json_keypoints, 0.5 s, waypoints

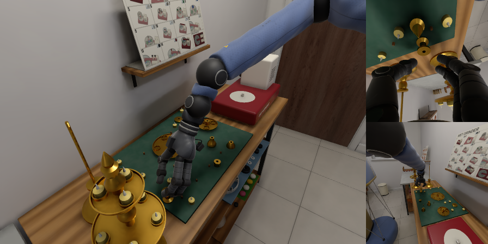R 700 -100 869, 12 57 -81, -88 44 18, 45, tips 0 -35 176, 15 32 178, -15 32 178. Base. Camera 421 186 1373, 47 -67 -57, -84 -55 -5
{"arm": {"points": [686.5, -168.0, 967.0, 729.0, -113.9, 863.5, 671.9, -85.7, 875.1], "thumb": [0.0, -34.8, 176.2], "index": [15.2, 32.4, 177.6], "middle": [-15.2, 32.4, 177.7]}, "base": [0.0, 0.0, 0.000]}

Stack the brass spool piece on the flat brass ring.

{"arm": {"points": [688.8, -171.6, 936.9, 731.0, -117.4, 833.5, 674.4, -89.4, 844.9], "thumb": [0.0, -34.5, 176.1], "index": [15.2, 32.5, 177.6], "middle": [-15.2, 32.5, 177.6]}}
